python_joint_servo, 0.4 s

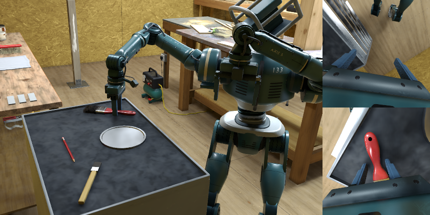R joints 38 119 -50 107 -70 76 -104, 265 -559 16, 0 0 -100, 99 13 0, 51. L joints 109 -3 -70 70 102 -113 79, 410 -73 195, 0 0 -100, 0 100 0, 110. Torso joints 360. Camera 1396 -26 584, -88 -26 -41, -30 95 2
right.servo_j([0.661, 2.076, -0.881, 1.860, -1.227, 1.322, -1.818])
right.gripper.move(0.051)
left.servo_j([1.895, -0.057, -1.219, 1.225, 1.784, -1.981, 1.386])
left.gripper.move(0.110)
torso.move(0.360)

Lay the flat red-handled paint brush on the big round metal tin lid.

right.servo_j([0.661, 2.076, -0.881, 1.859, -1.228, 1.321, -1.819])
right.gripper.move(0.011)
